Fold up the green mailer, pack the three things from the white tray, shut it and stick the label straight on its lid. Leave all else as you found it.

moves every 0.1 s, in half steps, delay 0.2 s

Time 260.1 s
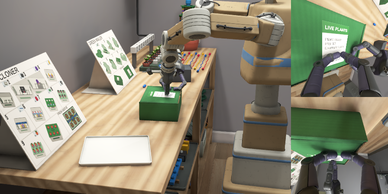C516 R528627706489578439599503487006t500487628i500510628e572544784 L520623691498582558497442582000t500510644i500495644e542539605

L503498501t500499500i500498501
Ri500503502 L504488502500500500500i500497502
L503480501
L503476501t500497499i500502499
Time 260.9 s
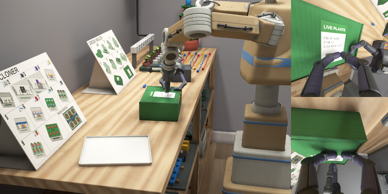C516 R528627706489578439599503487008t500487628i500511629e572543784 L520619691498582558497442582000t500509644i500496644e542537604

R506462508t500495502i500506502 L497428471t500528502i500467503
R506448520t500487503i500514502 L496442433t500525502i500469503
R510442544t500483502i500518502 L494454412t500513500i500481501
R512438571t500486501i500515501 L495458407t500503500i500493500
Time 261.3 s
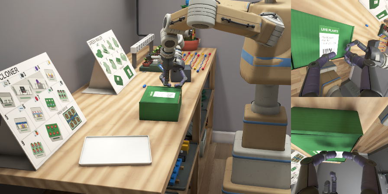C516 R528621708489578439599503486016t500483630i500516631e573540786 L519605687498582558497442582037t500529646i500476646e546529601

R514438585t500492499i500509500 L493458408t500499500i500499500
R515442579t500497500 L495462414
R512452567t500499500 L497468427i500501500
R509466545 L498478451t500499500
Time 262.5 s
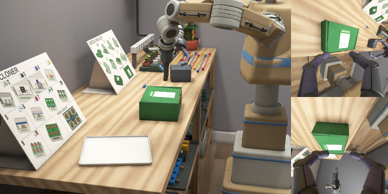C516 R532603731489579439599503486050t500466632i500533632e585527805 L517592657498582558497442582051t500534646i500466647e562528580

hold
hold
hold
hold
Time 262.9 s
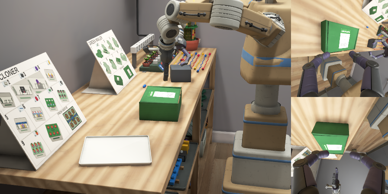C516 R532603731489579439599503486050t500466632i500533632e585527805 L517592657498582558497442582051t500534646i500466647e562528580

done
